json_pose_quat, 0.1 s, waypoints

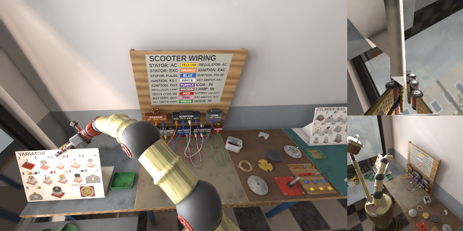R 619 641 249, -9 88 -47, -84 19 51, 2. Base. Camera 61 175 865, 73 -21 -65, -27 -96 1
{"arm": {"position": [0.619, 0.641, 0.249], "rotation": [0.215, -0.434, 0.739, 0.468], "gripper": 0.002}, "base": [0.000, 0.000, 0.000]}

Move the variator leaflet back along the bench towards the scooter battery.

{"arm": {"position": [0.619, 0.641, 0.265], "rotation": [0.210, -0.438, 0.738, 0.469], "gripper": 0.000}}
